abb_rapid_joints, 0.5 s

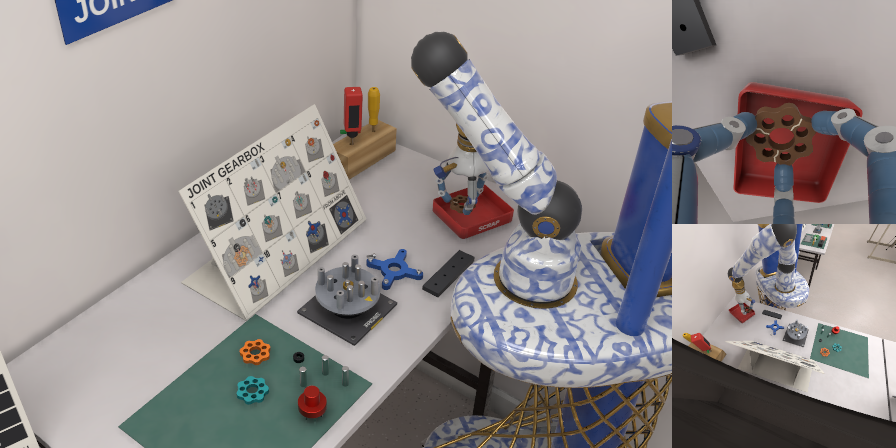R joints 30 41 -67 132 57 46 -43, 87 -335 71, 1 0 -100, -7 -100 0, 52, tips 0 -34 146, 31 17 146, -28 16 146. Torso joints 580. Base. Camera 663 1025 1148, -16 -77 -62, -98 20 0
MoveAbsJ [30.1,40.6,-66.7,131.6,57.1,46.5,-43.3], vmax, fine, tool0;
g_MoveTo 51.6;
Set_thumb [0.0,-33.9,146.1];
Set_index [30.5,17.2,146.0];
Set_middle [-28.3,16.1,145.7];
Set_torso [580.0];
Set_base [0.0,0.0,0.0];

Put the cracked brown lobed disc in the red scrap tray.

MoveAbsJ [38.9,44.9,-65.1,126.8,59.2,48.6,-39.7], vmax, fine, tool0;
g_MoveTo 36.7;
Set_thumb [0.0,-19.2,141.3];
Set_index [11.9,7.0,139.8];
Set_middle [-10.2,5.3,138.8];
Set_base [0.0,0.1,0.0];
